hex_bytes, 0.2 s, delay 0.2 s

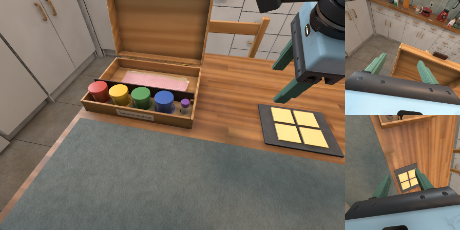R 206 190 245, 6 95 30, 20 -31 93, 65. L -210 47 565, 2 47 88, 100 -1 -2, 84. Base. Head 0 50. Camera 404, 0 77 64, 100 0 0

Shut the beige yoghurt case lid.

80080080080080080068C8008008008008008003C3800800711800800
